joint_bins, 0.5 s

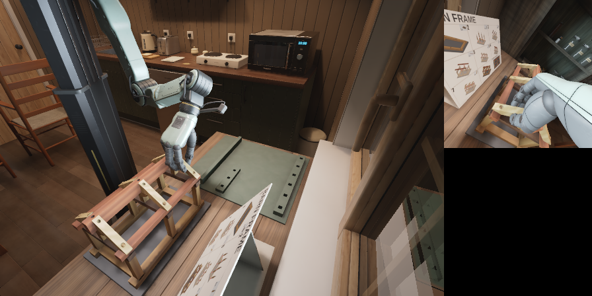R joints 40 17 97 -40 -103 69, 398 -430 159, -2 -4 -100, -53 -85 4, 12, tips 20 40 148, 31 70 150, 9 72 149, -14 46 71. Torso joints 776. Base. Camera 533 -960 594, -1 82 -57, 100 1 -2

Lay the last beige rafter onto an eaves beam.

128 128 125 129 130 130 0 128 128 128 128 128 128 128 128 128 128 128 128 128 128 128 128
